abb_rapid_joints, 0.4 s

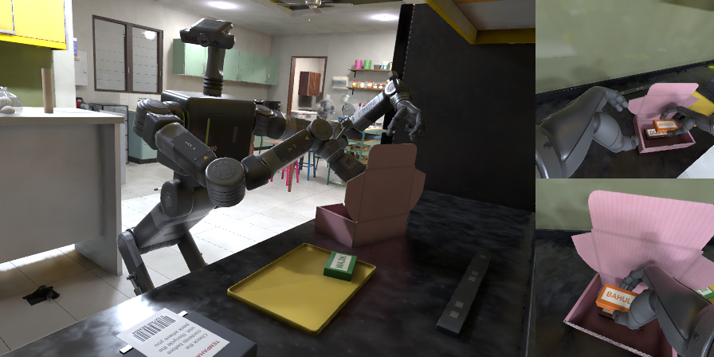R joints 73 -1 -62 90 25 -86 96, 545 162 115, 12 52 -85, 97 -23 0, 42, tips 15 17 124, 24 74 126, 6 73 125, -10 42 56, -22 42 51. L joints 74 60 -23 79 97 -87 26, 537 366 282, -4 -67 -74, -100 5 0, 60, tips 15 -9 124, 24 -84 126, 6 -84 125, -10 -40 66, -21 -39 60. Torso joints 227. Base. Camera 999 -776 371, -65 73 -23, 73 68 8
T_ROB_R: MoveAbsJ [72.5,-1.3,-62.3,89.5,25.4,-85.9,95.8], vmax, fine, tool0;
T_ROB_R: g_MoveTo 41.5;
T_ROB_R: Set_thumb [15.2,16.9,124.3];
T_ROB_R: Set_index [23.7,73.6,125.6];
T_ROB_R: Set_middle [6.1,73.1,125.4];
T_ROB_R: Set_ring [-10.4,41.9,56.1];
T_ROB_R: Set_little [-22.0,41.7,51.0];
T_ROB_L: MoveAbsJ [73.6,59.5,-23.3,78.8,96.6,-87.4,26.1], vmax, fine, tool0;
T_ROB_L: g_MoveTo 59.9;
T_ROB_L: Set_thumb [15.1,-9.3,124.4];
T_ROB_L: Set_index [23.6,-84.1,125.6];
T_ROB_L: Set_middle [5.8,-84.4,125.3];
T_ROB_L: Set_ring [-10.1,-40.3,65.8];
T_ROB_L: Set_little [-21.4,-39.0,59.8];
Set_torso [226.9];
Set_base [0.0,0.0,0.0];

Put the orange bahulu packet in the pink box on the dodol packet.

T_ROB_R: MoveAbsJ [70.2,-0.6,-63.8,89.8,23.1,-84.0,96.3], vmax, fine, tool0;
T_ROB_R: g_MoveTo 26.7;
T_ROB_R: Set_thumb [16.1,29.1,122.7];
T_ROB_R: Set_index [23.2,68.9,124.9];
T_ROB_R: Set_middle [6.0,66.4,123.4];
T_ROB_R: Set_ring [-10.7,42.2,56.0];
T_ROB_R: Set_little [-21.6,41.7,50.8];
T_ROB_L: Set_thumb [15.2,-8.8,124.4];
T_ROB_L: Set_index [23.5,-83.7,125.6];
T_ROB_L: Set_ring [-10.1,-40.4,65.6];
T_ROB_L: Set_little [-21.1,-39.4,59.7];
Set_base [0.1,0.0,0.0];
